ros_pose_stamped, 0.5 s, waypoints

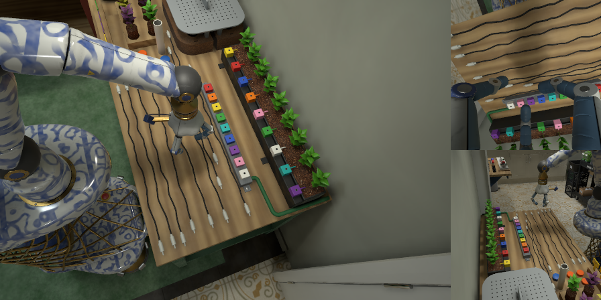R 470 -44 194, -1 0 -100, 70 72 0, 51, tips 0 -41 143, 26 15 133, -26 15 133. Base. Camera 379 -404 929, 23 36 -90, 93 -35 9
pose: {position: {x: 0.4704, y: -0.0441, z: 0.1943}, orientation: {x: -0.377, y: -0.926, z: 0.001, w: 0.003}}
gripper: {position: 0.0511}
thumb: {thumb_x: 0.0000, thumb_y: -0.0408, thumb_z: 0.1431}
index: {index_x: 0.0260, index_y: 0.0148, index_z: 0.1335}
middle: {middle_x: -0.0260, middle_y: 0.0148, middle_z: 0.1335}
base: {forward: 0.0000, left: 0.0000, turn_left: 0.000}

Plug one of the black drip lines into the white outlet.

pose: {position: {x: 0.5129, y: -0.1088, z: 0.1688}, orientation: {x: -0.487, y: -0.873, z: 0.003, w: 0.002}}
gripper: {position: 0.0290}
thumb: {thumb_x: 0.0000, thumb_y: -0.0246, thumb_z: 0.1321}
index: {index_x: 0.0187, index_y: 0.0105, index_z: 0.1329}
middle: {middle_x: -0.0187, middle_y: 0.0105, middle_z: 0.1329}
base: {forward: 0.0000, left: 0.0001, turn_left: 0.000}
